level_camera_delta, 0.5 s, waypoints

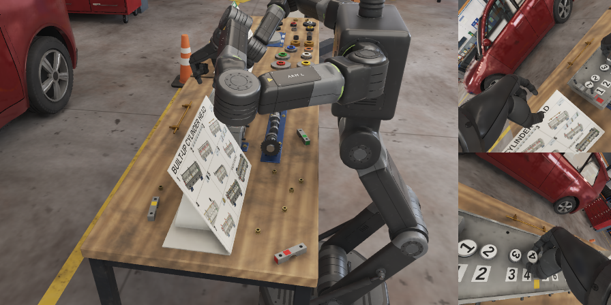R -17 708 1475, 0 100 0, -86 0 51, 16, tips 14 24 124, 15 66 125, 7 45 62, -10 43 56, -22 42 51. L -74 522 1184, 0 100 0, 89 0 -46, 25, tips 14 -20 124, 21 -75 125, 6 -45 63, -10 -43 56, -22 -42 51. Base. Camera 860, -1 55 84, 100 1 0

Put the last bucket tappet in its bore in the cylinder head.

R498505506500500500485t502518495i503483495m500500500r500500500l500500500 L500500500500500500499t501499500i500500500m500500500r500500500l500500500 B500500500
